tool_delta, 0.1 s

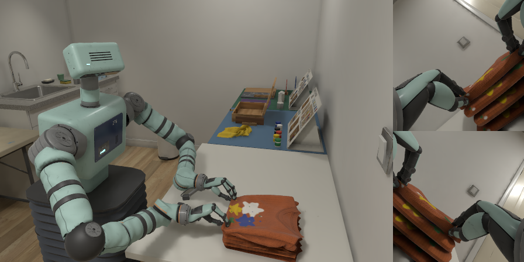R 74 606 776, 79 61 -8, 60 -78 -17, 1, tips 14 30 105, 18 43 106, 3 43 107. L 114 606 917, 71 61 -34, -59 79 17, 0, tips 14 -29 105, 18 -42 106, 3 -40 107. Base. Camera 690, -1 35 94, 100 3 0

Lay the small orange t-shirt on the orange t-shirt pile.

R500496499499500500499t502532484i498478488m502487493 L500504498500500501500t503468484i497521489m502513492 B500500500
